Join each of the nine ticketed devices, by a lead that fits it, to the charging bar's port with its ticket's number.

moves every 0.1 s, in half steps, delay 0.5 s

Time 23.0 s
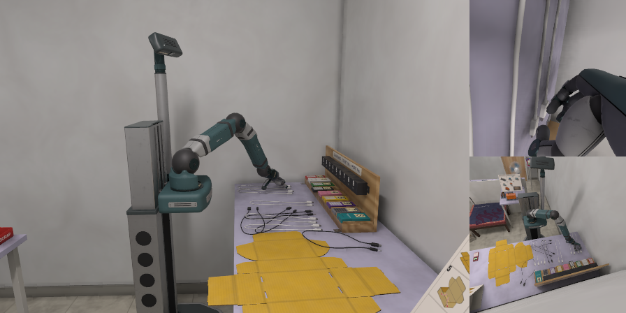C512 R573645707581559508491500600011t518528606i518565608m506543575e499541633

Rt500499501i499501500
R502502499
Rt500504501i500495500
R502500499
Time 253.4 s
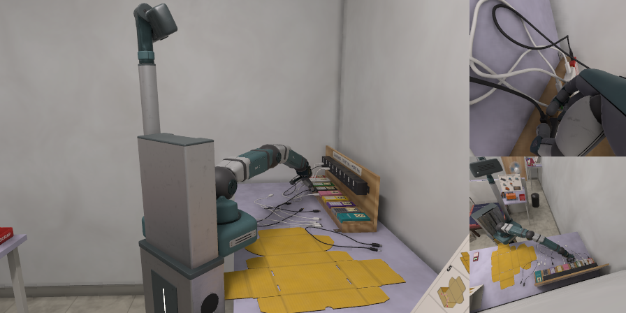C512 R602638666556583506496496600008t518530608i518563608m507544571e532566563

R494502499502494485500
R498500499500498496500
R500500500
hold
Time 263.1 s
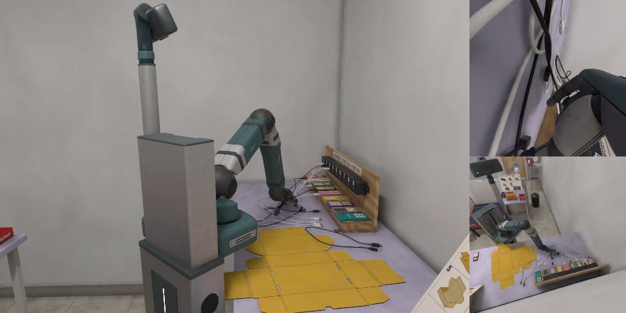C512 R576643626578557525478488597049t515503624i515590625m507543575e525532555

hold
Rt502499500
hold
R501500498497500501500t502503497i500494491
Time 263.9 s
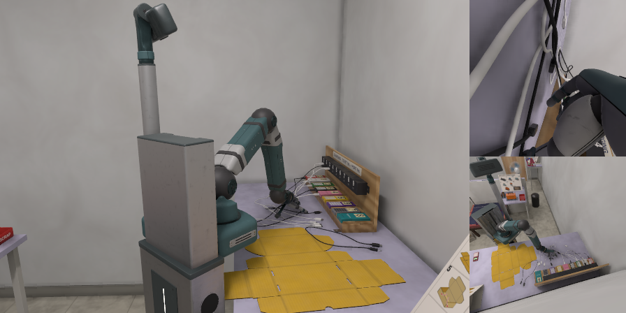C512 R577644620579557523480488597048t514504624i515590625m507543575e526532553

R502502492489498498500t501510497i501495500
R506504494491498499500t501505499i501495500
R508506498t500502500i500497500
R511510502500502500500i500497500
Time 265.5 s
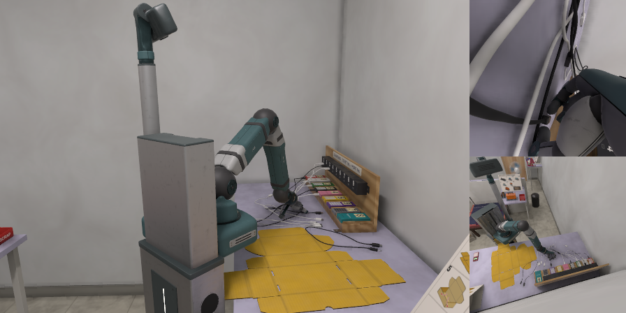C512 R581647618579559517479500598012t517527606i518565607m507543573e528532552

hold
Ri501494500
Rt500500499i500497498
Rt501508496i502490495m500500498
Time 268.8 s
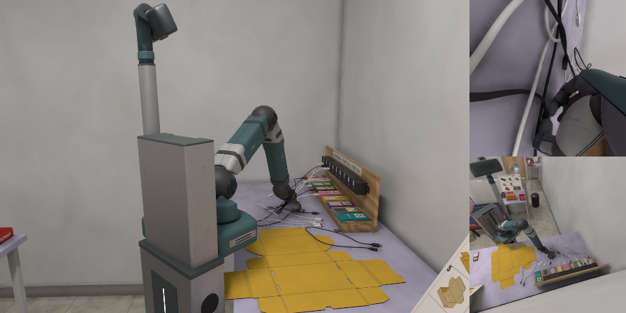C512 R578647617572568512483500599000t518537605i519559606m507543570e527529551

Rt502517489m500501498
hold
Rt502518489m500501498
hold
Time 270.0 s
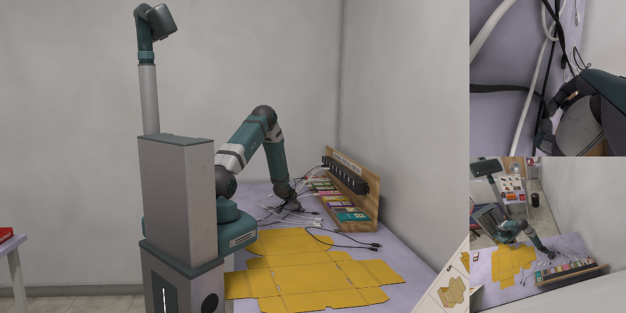C512 R579646618572568512483500599000t518538605i519558608m507545563e526529551

R513466505503504502500m500499501
R506486501
hold
hold
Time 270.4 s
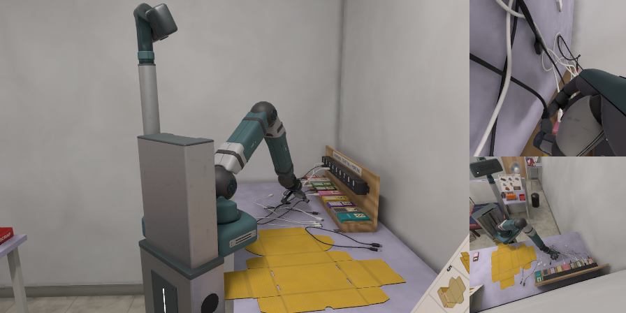C512 R586635623572569511486499599000t518537606i518558608m507546562e526525548

R500500500
R504506500
R513526501498502503500
R523542500497504505500
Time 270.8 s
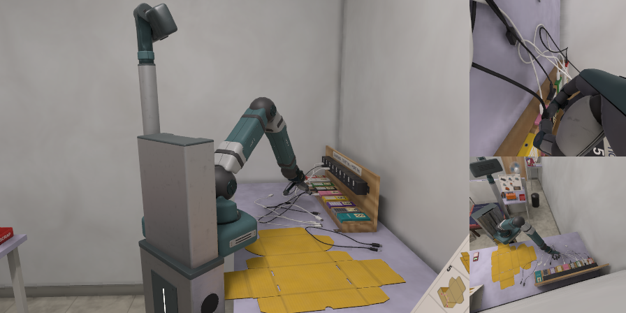C512 R589628625571570510489496599000t518537606i518558608m507545562e525522546

R530544501497504505500
R530532501498504503500
R528516500499504502500
R523504500
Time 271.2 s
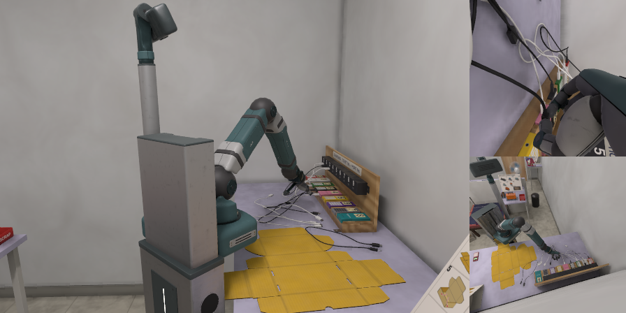C512 R590629625571570510489496599000t518537606i518558608m507545563e525522546

hold
R503500499
hold
R500500500500500500500
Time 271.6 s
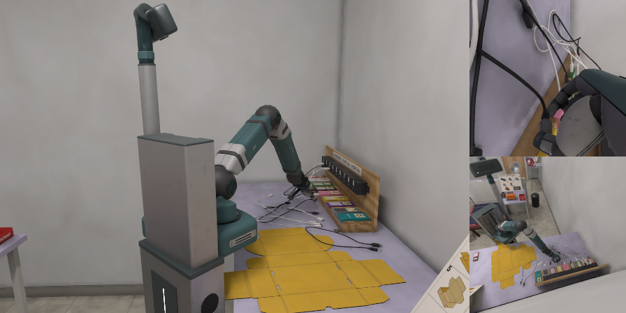C512 R596637625569573506493498600000t518537606i518558608m507545563e530529549

R503498499
R509496501
R513496501503502499500
R515498502
R512500500500502500500
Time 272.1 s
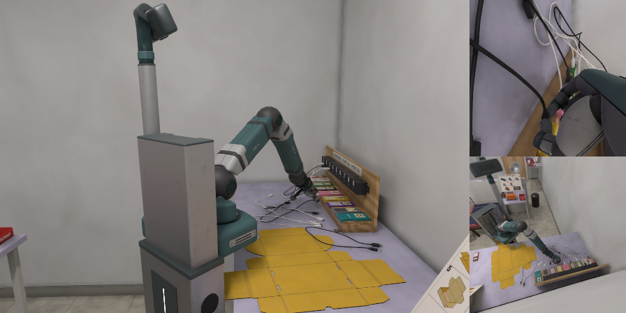C512 R598638625569572505494499600000t518537606i518558608m507545563e531530549

R507500500
Rt500510494i502490494
Rt501512493i503488493
Rt501514492i503486492
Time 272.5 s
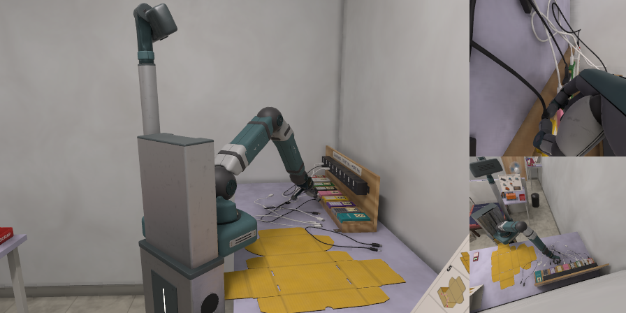C512 R600637625569572505495498600000t518537606i518558608m507545563e532531549

Rt501515491i501485491
R506500501t501511494i498489494m500500499
R512500500500502500500t502512493i501487492
R512500500t502514492i502486491
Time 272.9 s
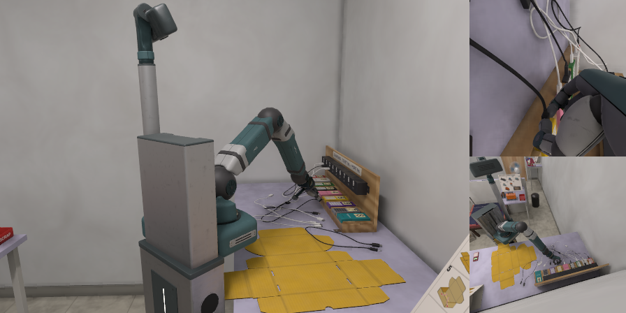C512 R601637625569572505495498600000t518537606i519558608m507545563e532531549

R512500500t502516490i503484489m500500501
Rt502518489i503482488
Rt502518488
hold
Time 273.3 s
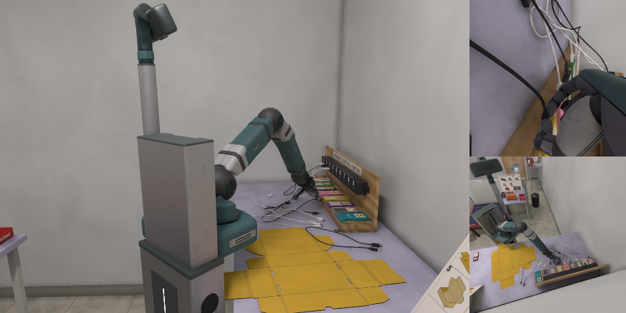C512 R602637625569572504496498600000t517538606i519558608m507545562e532531549

hold
Rt501512493i502487492
Rt500503499i500497499
Rt500498500i500501500
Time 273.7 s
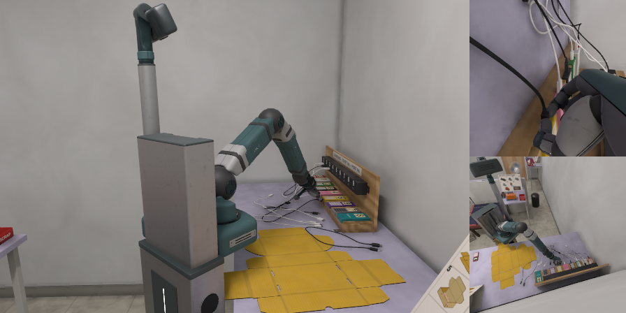C512 R603637625569572504496498600000t518538606i519558608m507545563e533532549

R500498500501500498500t500496500i500504500
R493500500501494491500t500495501i500505500
R483504502501488482500t500496500
R472506500502484473500m500499505
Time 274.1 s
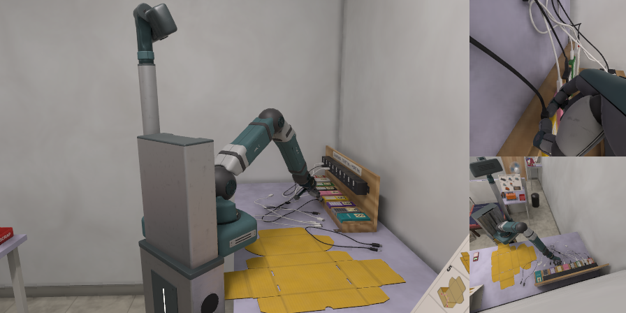C512 R603637625569572504496498600000t518538606i518558608m507545563e533532548

R468506500502482469500t500498500m500499506
R472504500503484471500i499500500m500500506
R479504500500490479500m500500506
R491502499500494488500m500500505
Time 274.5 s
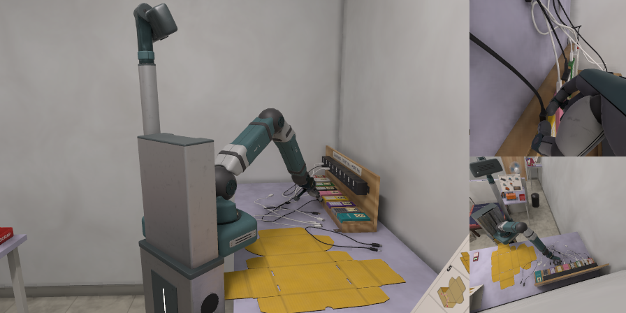C512 R603637625572569506493498600005t518534606i518562608m507545563e533532549

R497500501
hold
Rm500500501
Rt500505500i501494499
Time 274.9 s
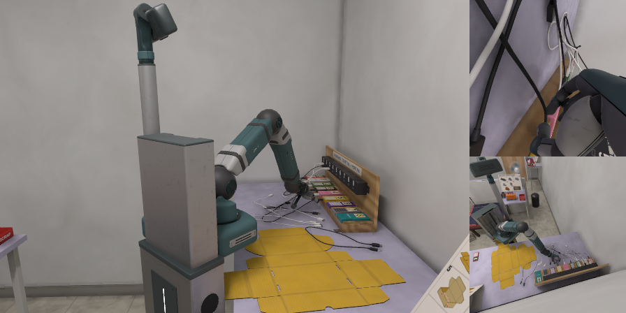C512 R597637626584553516481499598007t518531606i518563608m507544569e531533551

hold
hold
Ri500495500
hold
Rt499501500i500496500
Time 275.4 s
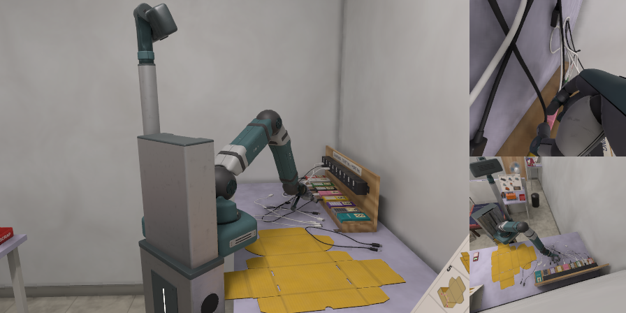C512 R596637626585550518480500598007t518531606i518563608m507544574e531533551

Rt500502500i501495500
Rt500503500
Rt500503500i501495499
Rt500504500i501495499
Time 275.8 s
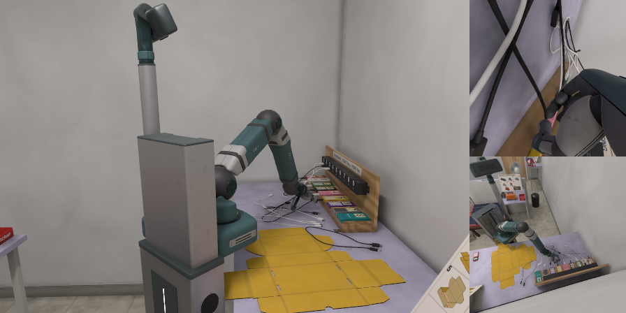C512 R596637626585550518480500598000t518536606i519556608m507544574e531533551

Rt500500499i500499499
Rt500508496i501492495m500500499
Rt502516490i503486489m500500497
Rt502521486i504482485
Ri504482486m500500497
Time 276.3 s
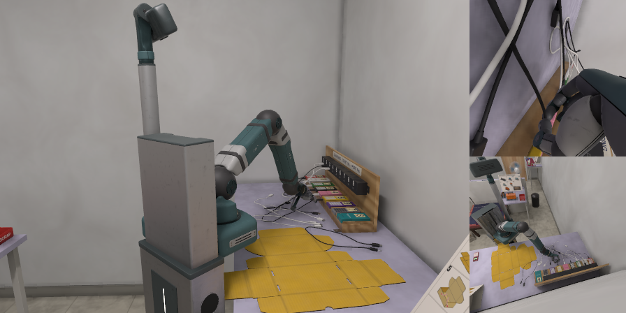C512 R596637626585550518480500598000t518537607i519552608m507544574e531533551

R507500500t502519487m500500497
R515500502500502500500m500500497
R521500500m500500497
R525500501500504500500m500500497
R527500502m500500497
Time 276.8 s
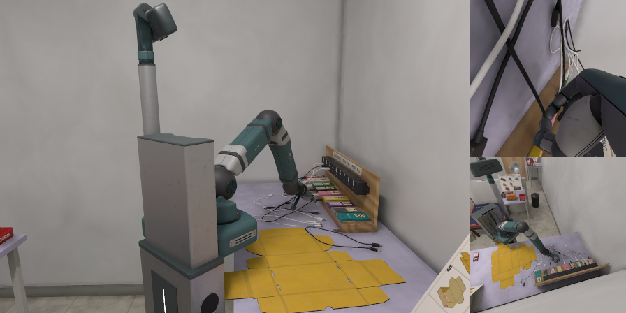C512 R596637626585550518480500598000t518539606i519551608m507544571e531533551

R530500504m500500497
R533498503503504499500t502518489i504483489m500500497
R536498502m500501498
Rm500501498
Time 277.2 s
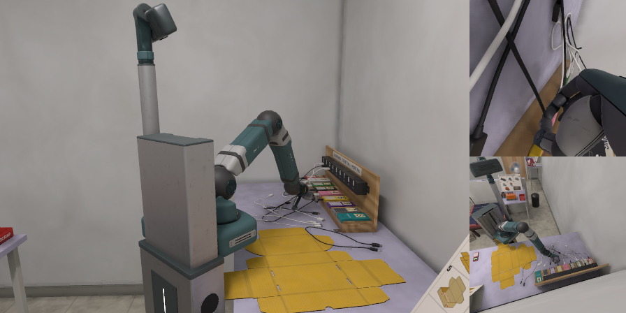C512 R598637626585550517481500598000t519539606i520551607m507544568e532534551

R530498504500502500500t502517491
Rt502517492
Ri504482492
Rt501516492i503482492
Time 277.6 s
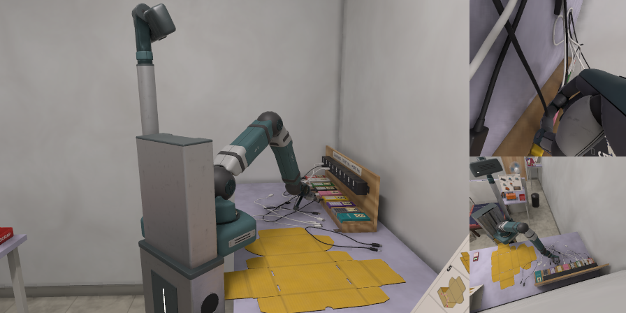C512 R600638626585550516482500598000t519540603i520551605m507544564e533535551

R525498505t501511496i502488496m500499502
R520498505t500500501i500500501m499499506
R516500505t499490504i498510504m500497509
R513500505500500500500t499488505i498511504m500498508
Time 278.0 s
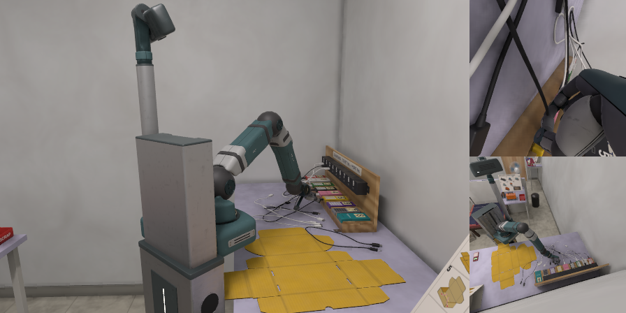C512 R601638625585550515482501598000t519541602i520552604m507545562e533535551

R508498507t498487505i497512506m500500505
R503498506t499495501i497512509m500502503
R499484506501500505500i496512510m500501502
R488470505500502512500t500501500i498507506
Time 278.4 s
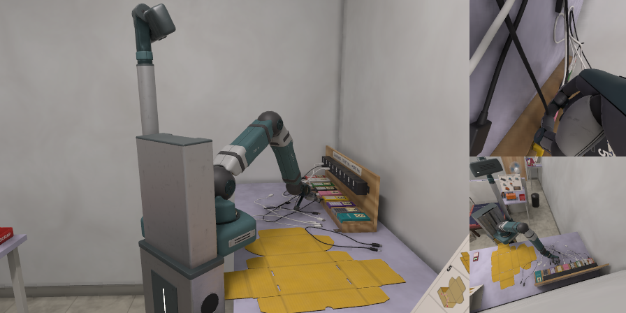C512 R601638625585550515482501598000t519541602i520554603m506544566e533535551

R477458508499508527500
R466458508496514544500i500497499
R468462507494516543500i501495498
R476472502495514534500i501495498
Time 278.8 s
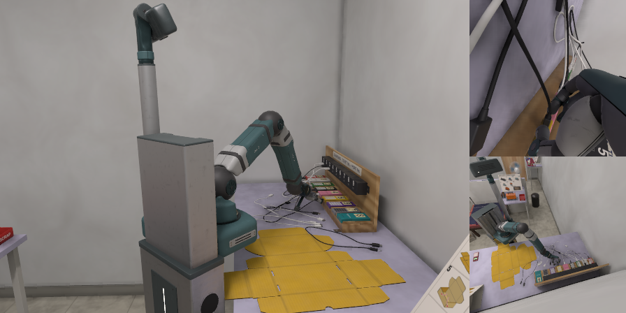C512 R601637625585550515482501598010t518528607i518563605m507543573e533534550

R487486502496508519500
R497494501499504506500i500499499
hold
R501500498
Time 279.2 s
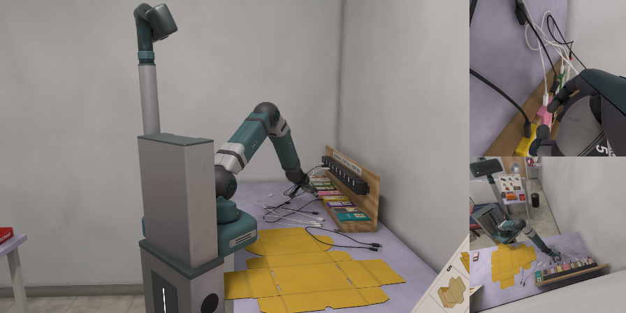C512 R595630626572568509489499599011t518529607i517568610m507543574e528526547

R500502500500500500500t499495500i499505500
R487504511500496500500t498486503i498517504
R470508524500492500500t498481512i497523516
R449512540499488497500t499480516i499518516
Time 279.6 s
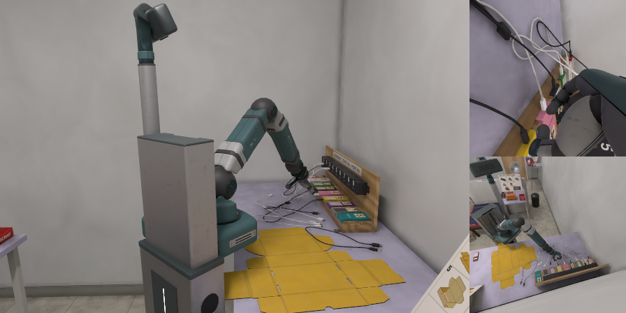C512 R592627626564577504494500600009t518530607i518564608m507543574e526522546

R432516551500484496500t500486513i500508510
R423516555502482497500t501494506i501503503
R422516552501482498500t500499502
R435514541499486497500t501499501
R454510529501490498500t500498500
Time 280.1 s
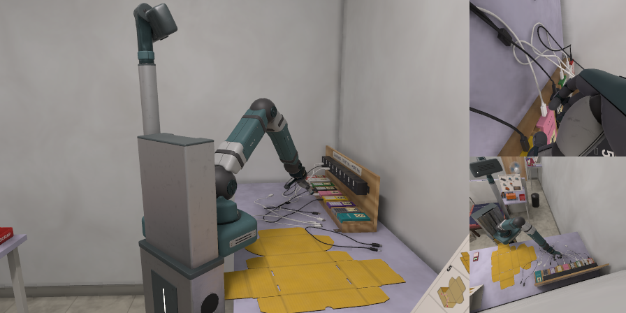C512 R589628629564577506491500600029t516518611i515580615m507543574e525523547

R475504516t499498500
R490500506500498500500
Rt499500500
hold
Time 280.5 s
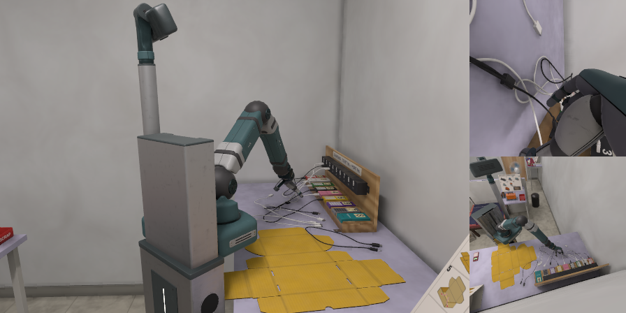C512 R574631640565575514479500598047t516505624i515590625m507543574e520525552

hold
hold
R496504479496500500500
R493508457491500499500
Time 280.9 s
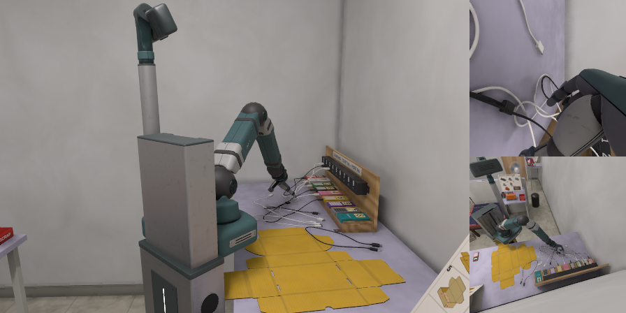C512 R568633644565574517475500597049t516503624i515590625m507543574e517526554

R490510437488498500500
R489514427486498501500
R491522439488498500500
R493530459491498499500
R494532483
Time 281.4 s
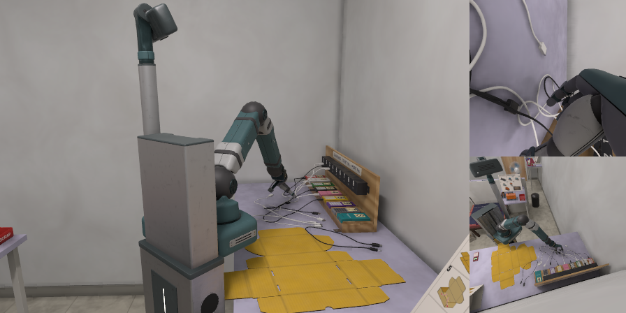C512 R567633641565575516474502597049t515503624i515590625m507543574e517526554

R494526503497498501500
R489514515
R486506517500496500500
R485502514500496500500
